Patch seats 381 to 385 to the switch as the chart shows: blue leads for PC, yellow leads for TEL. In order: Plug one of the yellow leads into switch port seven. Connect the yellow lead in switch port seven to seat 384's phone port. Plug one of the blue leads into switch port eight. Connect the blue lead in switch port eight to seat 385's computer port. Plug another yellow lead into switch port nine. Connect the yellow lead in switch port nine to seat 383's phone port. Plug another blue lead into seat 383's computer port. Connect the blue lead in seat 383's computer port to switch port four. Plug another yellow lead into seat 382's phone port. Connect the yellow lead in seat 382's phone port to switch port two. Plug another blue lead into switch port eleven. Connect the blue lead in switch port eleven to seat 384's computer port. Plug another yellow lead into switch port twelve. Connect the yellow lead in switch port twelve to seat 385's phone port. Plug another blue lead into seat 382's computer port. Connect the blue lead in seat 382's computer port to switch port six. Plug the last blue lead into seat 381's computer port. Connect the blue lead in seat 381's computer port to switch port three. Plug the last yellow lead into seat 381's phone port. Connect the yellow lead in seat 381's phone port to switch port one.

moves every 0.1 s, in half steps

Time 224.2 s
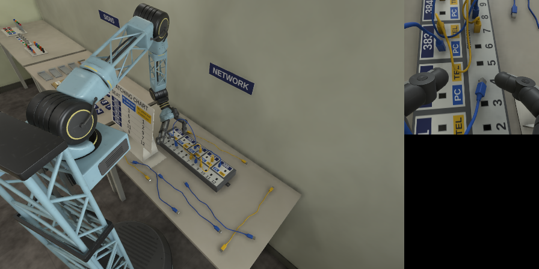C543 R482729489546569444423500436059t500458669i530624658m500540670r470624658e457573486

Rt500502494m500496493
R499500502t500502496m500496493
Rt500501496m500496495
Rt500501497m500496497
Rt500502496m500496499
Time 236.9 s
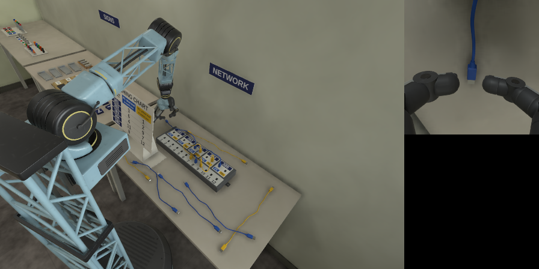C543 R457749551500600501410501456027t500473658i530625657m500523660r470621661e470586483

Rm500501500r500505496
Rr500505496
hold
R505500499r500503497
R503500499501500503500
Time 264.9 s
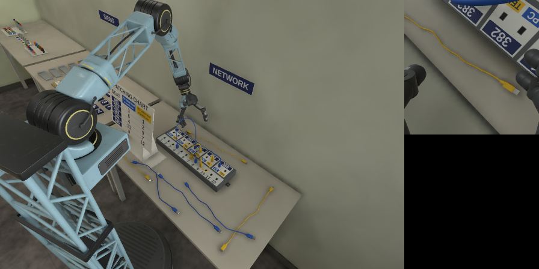C543 R507724518532588465409539514120t500428676i530573678m500570678r470622659e460567482

R556520507536544491500
R548534505536544491500i500498500
R536544502528538491500
R522550499518528492500
R509542501510516494500
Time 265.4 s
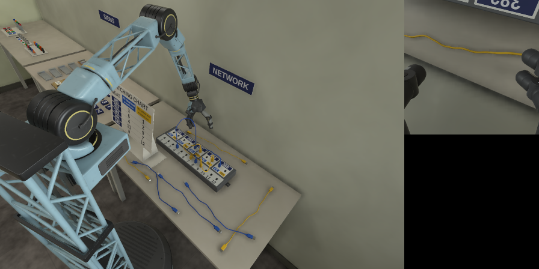C543 R516734519530593477424538553120t500428676i530571678m500570678r470622659e465571482

R501522498
R500504500503500499500
hold
hold
R500520500
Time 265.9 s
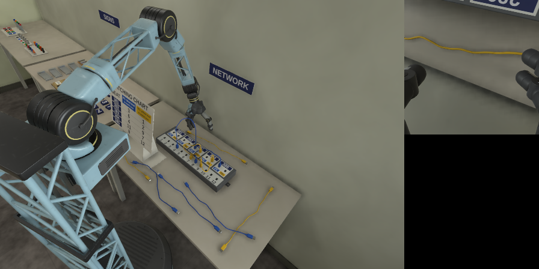C543 R517736519530593478425537554120t500428676i530571678m500570678r470622659e464573482

R503540499
R504558498
R505560499
R502546497
R500526500501498498500
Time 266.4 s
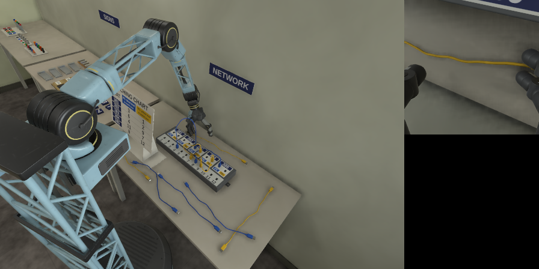C543 R518749518530593477425537554119t500428676i530571678m500570678r470622659e466584485

R500510500
hold
Rm500503499
Ri500501500m500504499
R498504499i500502500m500505499
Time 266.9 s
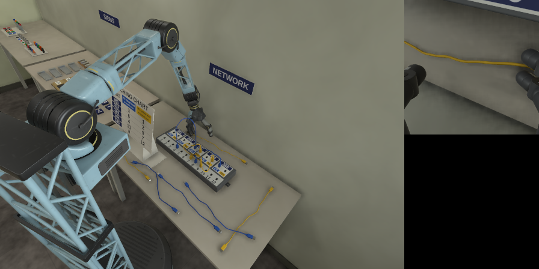C543 R517749518530593478424537554120t500428676i530570678m500570678r470622659e466584485

R490504506m500505499
R476504514
R456502528e472506516
R445502535499498497500
R443502538499496497500
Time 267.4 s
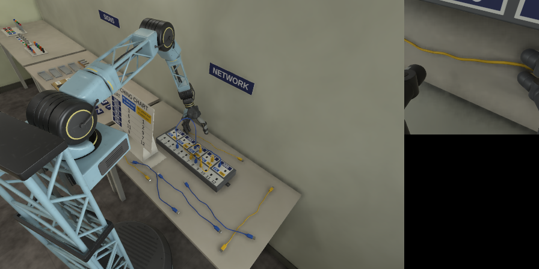C543 R509749524531593479424537553121t500428676i530570678m500572677r470622659e461585487

R441502537498496499500i500502500m500497501
R441504537498496499500i500502499m500496502
R441504537499496497500i500503499m500494502
R442502536499494497500i500504499m500497502
R440502535498494499500i500506499m500502500
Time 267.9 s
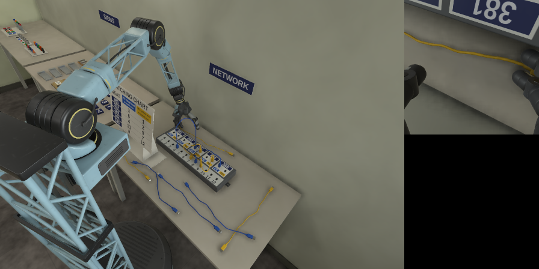C543 R494749534532592480422538549114t500428676i530570678m500565680r470622659e451586492

R441504533498494499500i500506499m500508499
R441504533501494498500
R439504534i500500501m500507498
R437504533498496499500i500498501m500507498
R437504533498496499500i500497502m500506497
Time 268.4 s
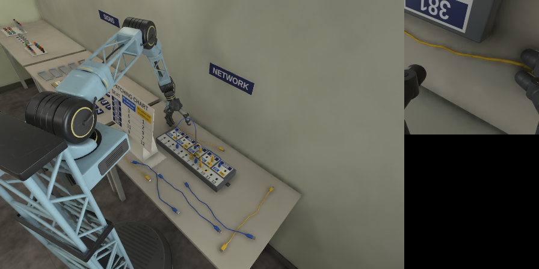C543 R479749543533593481419538545118t500428676i530569678m500569678r470622659e442587495

R441504530i500500501m500507497
R448502525499498497500i500503500m500507498
R461502519i500509499m500505500
R478504510
R495504501i500505498m500495503
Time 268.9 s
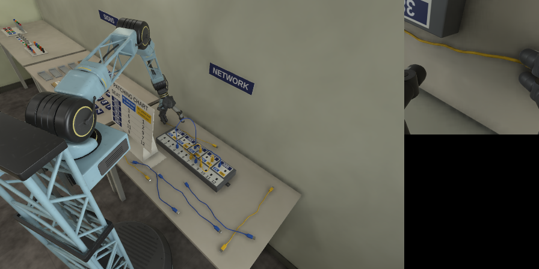C543 R469749548533592481419538544123t500428676i530568679m500574677r470622659e434589497

Ri500506497m500494503
R500504500m500493503
R501504498i500502499m500492502
R504502498i500499501m500492501
R505496496i500497501m500495500
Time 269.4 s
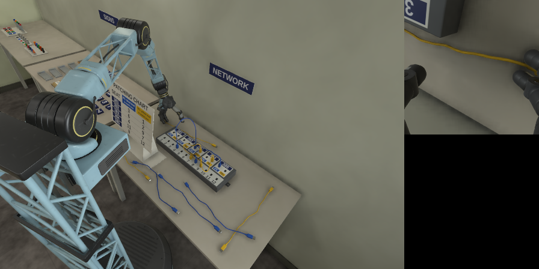C543 R469749548533593482419538545114t500428676i530573677m500565680r470622659e435589497

R502486497i500497502m500501498
R501476498m500505498
R500474500m500506499
R500484500
hold
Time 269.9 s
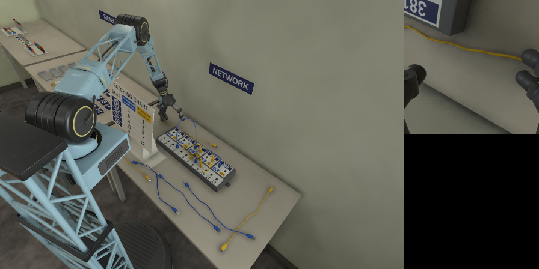C543 R469745548534592481419539544119t500428676i530570679m500570678r470622659e434585497

Ri500500499
R499500502
R500488500t500504500i500550482m500497500r500502498
R500464500t500507500i500555479m500493500
R498450499499490497500t500510500m500490500
R496454495496468491500t500510500m500489500
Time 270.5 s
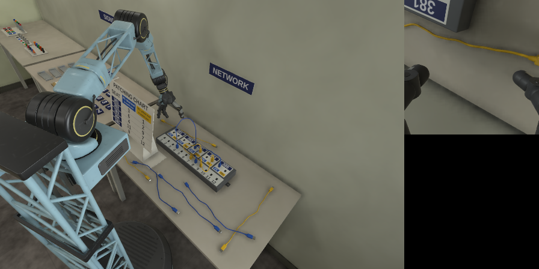C543 R469739548535592482418539542108t500433676i530621660m500564678r470622660e433579496

R493468492491452483500m500489500
R490476494491446481500m500489500
R487478495489446482500t500505500m500488499
R485480494490446485500t500507500m500488494e431476499
R481480496489446487500t500509500m500488489
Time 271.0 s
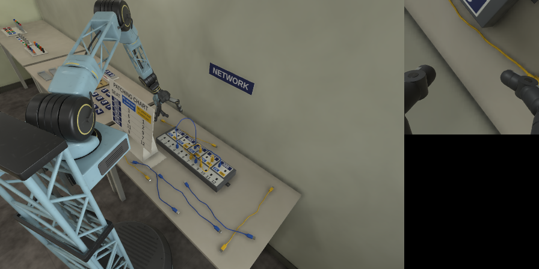C543 R467732547553585496415553498082t500441676i530625657m500547676r470621660e415571496

R478482501490444489500t500509500m500489485
R476486505491444495500t500509498m500490488
R480492507495444504500t500510492m500490492
R484500507498450515500t500511487m500490497
R488510505500460528500t500511484m500494499
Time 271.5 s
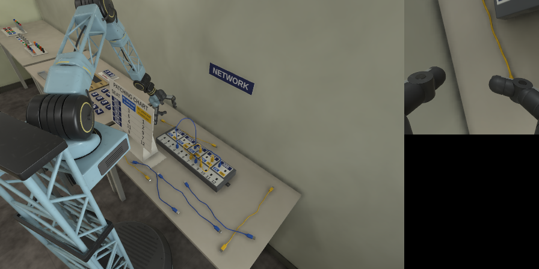C543 R462729548549585517427551455050t500456670i530625657m500530660r470621660e402565494

R492514502500470535500t500510488m500495500
R498514499501482533500t500508493m500497500
R498512499501488526500t500507498
R496510500501492519500t500506500e605486487
R496506502499494513500t500505501e622488481
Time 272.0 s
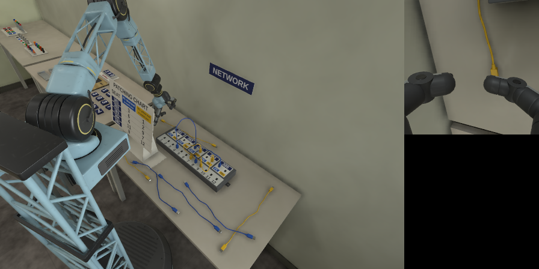C543 R459733548524594524426534442032t500469657i530625657m500524660r470621660e419561492

R501504503497494512500t500504501m500499500
R499506502497494512500t500505499i500498501m500495498r500502498
R496508502497492512500t500501500i500500499m500499500r500503497
R493510505496490514500i500501499m500501500r500505496
R492512507495488513500t500500501
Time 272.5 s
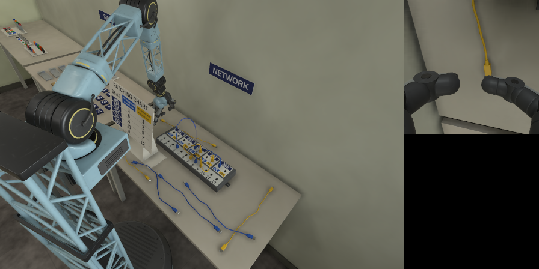C543 R457735549513597523427524436026t500474658i530624657m500522659r470621660e450563485

R493518508493484512500r500504496
R487524511490480513500r500501499
R485530514487476511500
R486538515482470508500
R487546511478468506500
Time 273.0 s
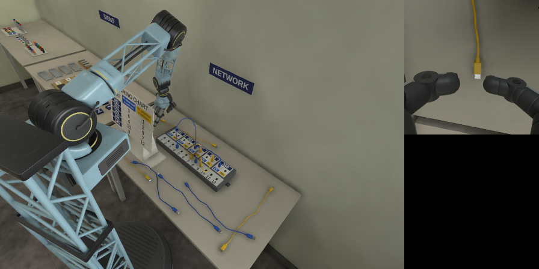C543 R454742552500599512440510421027t500474658i530625656m500524660r470625657e475580478

R490548506480472502500
R495542501484480500500
R498524499
hold
hold
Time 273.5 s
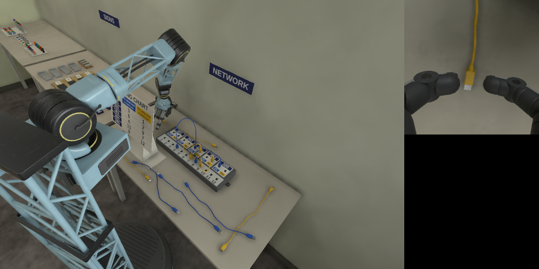C543 R453750553498600500452500412027t500474658i530625656m500524660r470625657e478594479

R498500499500498500500
hold
R499500502500500500500
R499502502500502500500
R493518505500508500500
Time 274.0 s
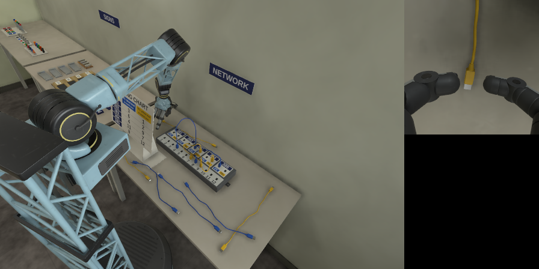C543 R453750553498600500452499412027t500474658i530625656m500524660r470625657e478594479

R487534506500512500500
R487546506500514500500
R493546505501512498500
R497536501
R500520500
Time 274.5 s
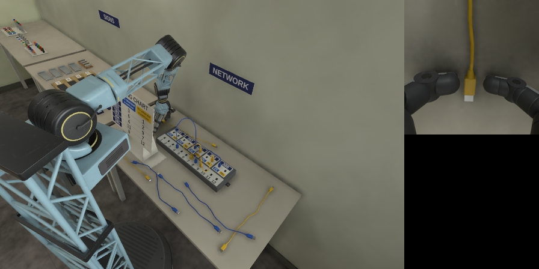C543 R450760554499600500444500417027t500474658i530625656m500524660r470625657e473602483

R500508500
hold
hold
R498502499t500502500m500498501
R498500499t500504500m500496501
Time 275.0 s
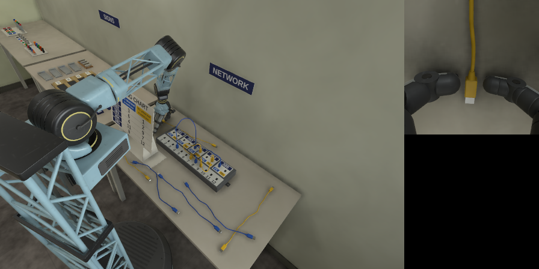C543 R450761554499600501444500417025t500475658i530625656m500523660r470625657e473603483

hold
Rt500504500m500495500
Rt500503500m500495500
Rt500503500m500495500
R501500498t500503500m500495500
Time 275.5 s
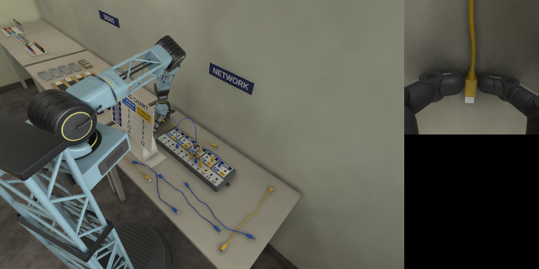C543 R450761554499600501444500417013t500480658i530625656m500516660r470625657e473603483

Rt500503500m500495500
Rt500499500i500499501m500499500r500499501
Ri500497502r500498502
R503502499501502503500i500497503r500497503
R502500501504502509500i500497503m500500499r500498502
R500500500507500516500
R498500499510500522500t500501500i500499501m500499500
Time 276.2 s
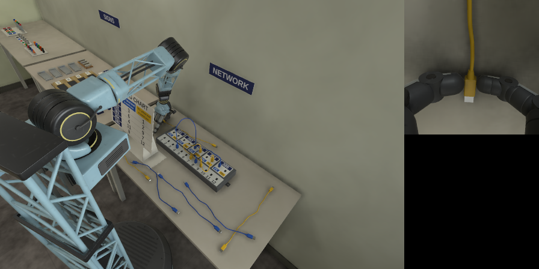C543 R450761554493600503444499417013t500479658i530622659m500515660r470622659e478604480

R498502499513502529500
R500502500516502532500
R501502498517502535500
R501504498517502535500m500499499
R500504500517504535500
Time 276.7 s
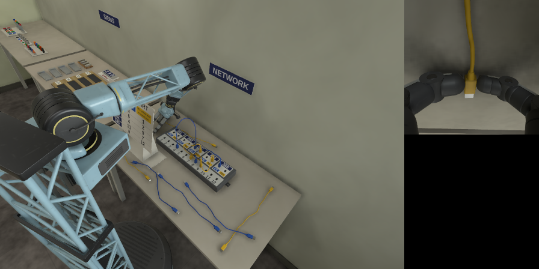C543 R449760554467593516443494418012t500480657i530622659m500516660r470622659e498617463

R500504500514504531500
R497504501511504525500
R498506499508502514500
R498506499
hold
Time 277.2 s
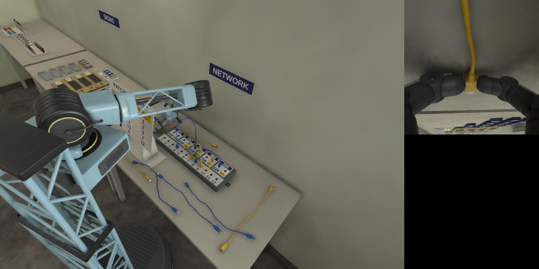C543 R449760555452585524443491419012t500480657i530623659m500516660r470622659e507631450

hold
R498480499t500503500m500493497r500499501
R499452502499504502500t500508497i500496503m500484491r500497503
R494420515493520508500t500514492i500493505m500477485r500494505
R489404526487538514500t500515491i500492507m500476484r500491507
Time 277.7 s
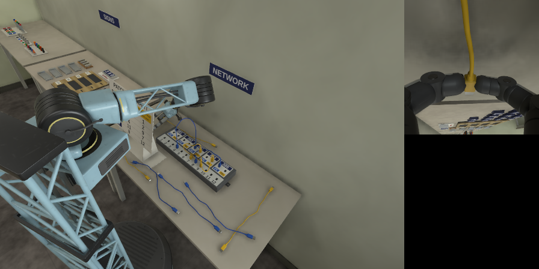C543 R449751556452584525438488422009t500481657i530619662m500513659r470620662e508624450

R484400535484548516500t500515492i500492506r500492506
R484404532483550518500i500492505m500476485r500492506
R484408528482550519500i500492505r500492505
R488410525482550519500i500492505
R489414523482550519500i500492505r500497502
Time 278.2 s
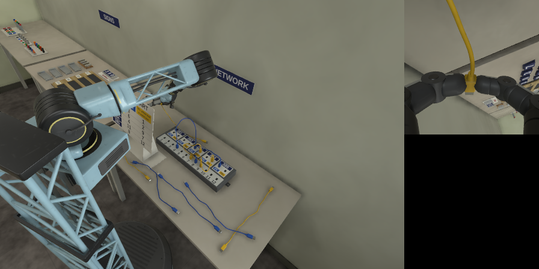C543 R445726564453581534414466461008t500482657i530607670m500513659r470607671e507600453

R490416522483550518500i500492505r500495503
R489418519484550519500
R490420517484550519500i500496502r500497502
R491424516483550520500r500498501
R495424513483550520500
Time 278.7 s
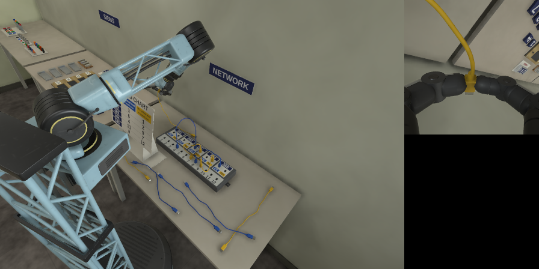C543 R443704569457579543415449509008t500482657i530598675m500513659r470603673e500576455

R497426510485550521500i500499500r500499500
R496428507486548520500i500498500r500499500
R498434503485548521500r500498501
R499436502487550522500i500498501r500497501
R503442495487550522500
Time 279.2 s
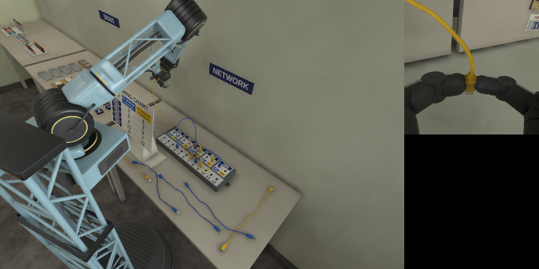C543 R442686571464578551440438551008t500482657i530596676m500513659r470600674e491555453

R505444491486548524500r500497501
R507448488486548524500r500496501
R508452482486548524500
R507458476485548526500
R511462474485546526500
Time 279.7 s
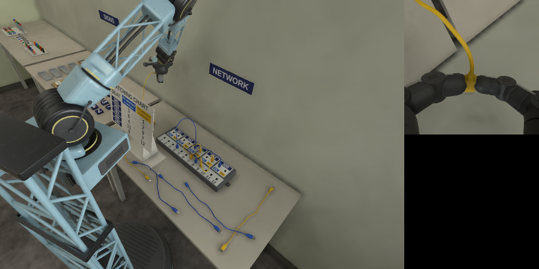C543 R444673567471577556485438577008t500482657i530595676m500513659r470594676e484539448

R514470469484546528500
R514478460483544529500
R513486450482542531500
R512494444479540532500
R510504436477538535500
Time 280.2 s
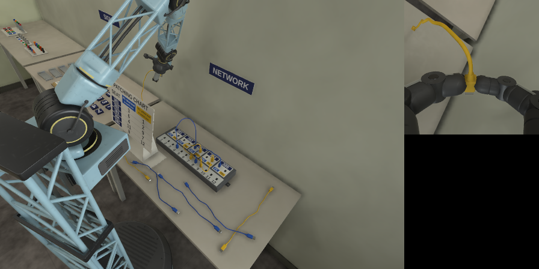C543 R448668556472579555533454582008t500482657i530595676m500513659r470594676e482529439

R509512429477534540500
R516520421478528542500
R529526419478524545500
R550536423484514544500
R567544428491504539500
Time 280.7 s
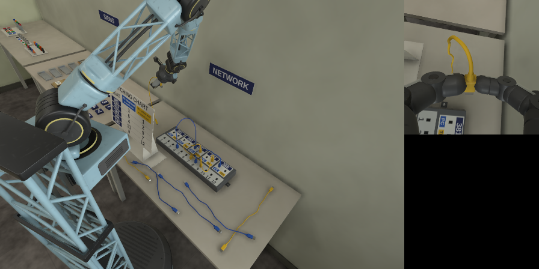C543 R453673536456576549564488576008t500482657i530595676m500513659r470594676e497535426

R581550436499494530500
R584554443504486521500
R583560444508484514500
R580564442510486511500
R577566439510490511500
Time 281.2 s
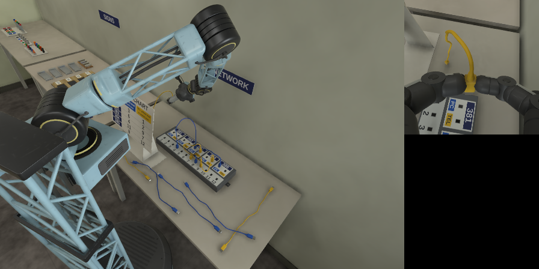C543 R474687520439564546558497581008t500482657i530595676m500513659r470594676e517557410

R570566436508494510500
R562568437507500511500
R557570434508506514500
R555576433507516516500e537594420
R550580434505524519500e532598414
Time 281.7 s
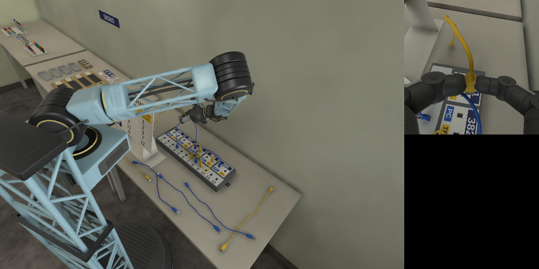C543 R491706503433553552561498580008t500482657i530595676m500513659r470594676e529580392

R539588444503526518500
R530596453503524515500
R517604471502516508500
R505606487501508503500t500516492
R501592498
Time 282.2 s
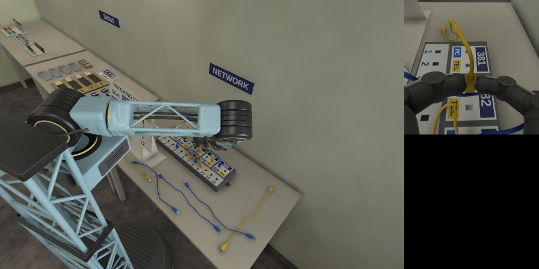C543 R497731493437544565573503568008t500482657i530595676m500513659r470594676e533609379

R500570500
R500536500
hold
hold
hold
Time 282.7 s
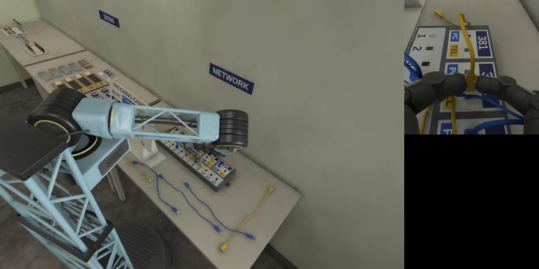C543 R497740493438544565573503568008t500482657i530595676m500513659r470594676e532616380

hold
R498500499
hold
hold
hold
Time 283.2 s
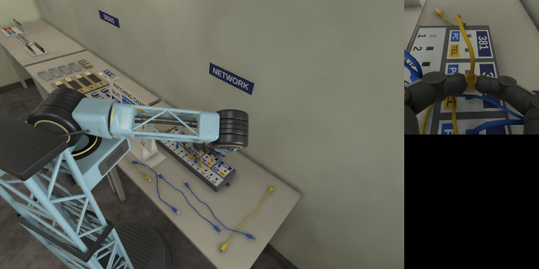C543 R497740493438544565573503568008t500482657i530595676m500513659r470594676e532616380

hold
hold
hold
hold
hold
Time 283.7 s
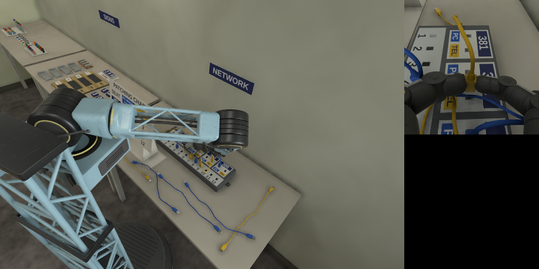C543 R497740493438544565573503568008t500482657i530595676m500513659r470594676e532616380

R499498502500498500500
R497498505
R491500511500498500500
R485502514
R488506512
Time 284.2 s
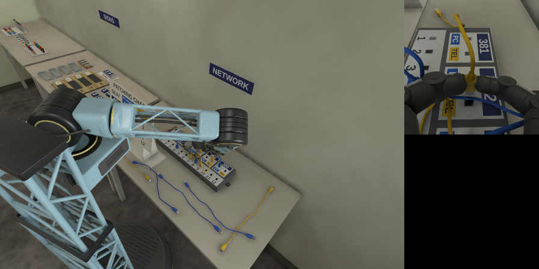C543 R495740495437544564572503569008t500482657i530595676m500513659r470594676e532616382

R495514504
R500518500
R498518499
R497512501
hold
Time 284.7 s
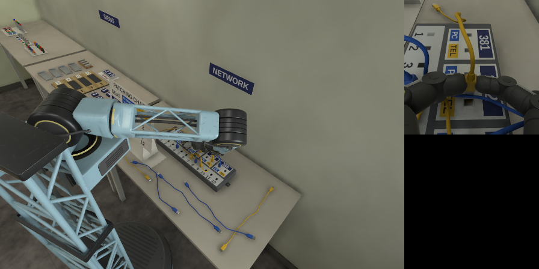C543 R495743495437546563572503569008t500482657i530595676m500514659r470594676e532618384

hold
hold
R498502499
R500498500
R506498494
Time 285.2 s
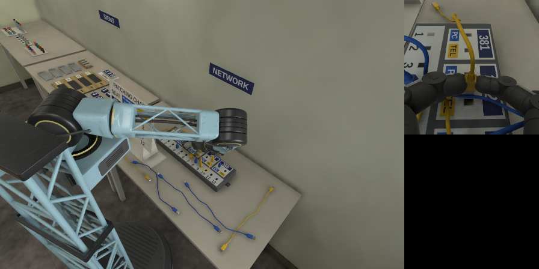C543 R495743495437546563572503569008t500482657i530595676m500513659r470594676e532618384

R512500488
R514502485
R513500486
R508500493
hold
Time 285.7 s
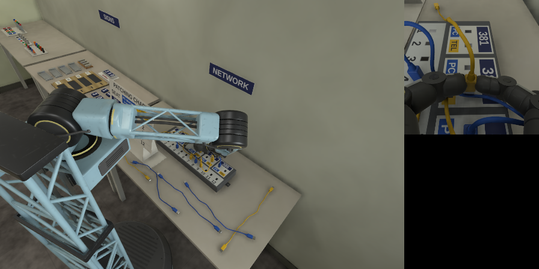C543 R498743493437545564572503569008t500482657i530595676m500513659r470594676e532618381

R499504502
R498504499
R498506499
R500506500
hold
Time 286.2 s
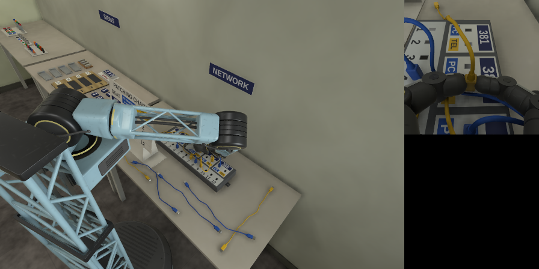C543 R498744493437544564572503569008t500482657i530595676m500513659r470594676e532619382

R500502500
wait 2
R500506500
R499512502
R499516502
R499518502
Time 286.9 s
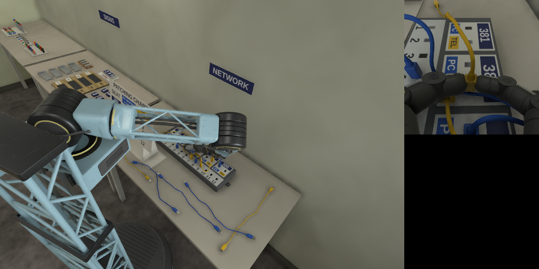C543 R498745493437544564572503569008t500482657i530595676m500513659r470594676e532620382

R498520503
R497520505
R498516503
hold
hold
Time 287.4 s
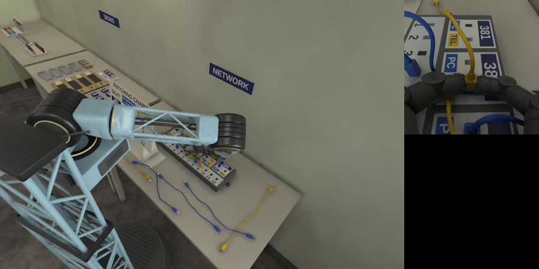C543 R497747493437545564572503569008t500482657i530595676m500513659r470595676e532622382

hold
R501508503
R501504503
R501498503
R502494501
hold
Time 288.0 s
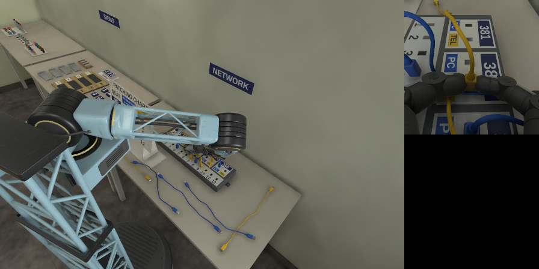C543 R497746493437545564572503569008t500482657i530595676m500513659r470595676e532621382

hold
R502498501t500516491m500475484
R502502501t500511493i500508496m500482489r500508497
Rt500503498i500517491m500495497r500519490
R502500501498500499500t500497500i500528482m500505500r500523486
